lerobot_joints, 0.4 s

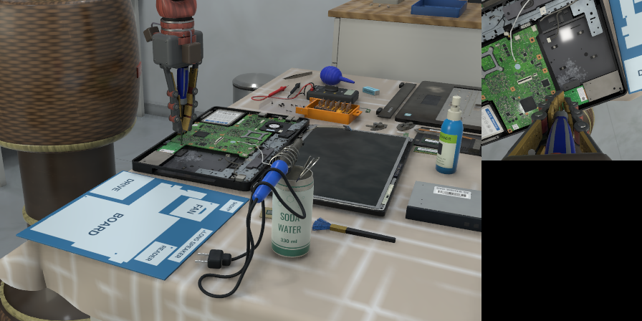R joints 46 44 3 129 3 4 -7, 324 -305 64, 0 0 -100, -68 -74 0, 11. Torso joints 258. Base. Camera 416 -1443 457, 2 92 -39, 100 -2 1
{"j1.pos": 46.3, "j2.pos": 44.0, "j3.pos": 3.0, "j4.pos": 128.8, "j5.pos": 3.0, "j6.pos": 3.9, "j7.pos": -6.7, "grip.pos": 8, "t1.pos": 258.2, "forward.pos": 0.0, "left.pos": 0.0, "turn_left.pos": 0.0}

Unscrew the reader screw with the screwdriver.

{"j1.pos": 46.3, "j2.pos": 44.6, "j3.pos": 2.0, "j4.pos": 129.5, "j5.pos": 1.6, "j6.pos": 3.7, "j7.pos": 48.7, "grip.pos": 1, "t1.pos": 258.2, "forward.pos": 0.0, "left.pos": -0.1, "turn_left.pos": 0.0}
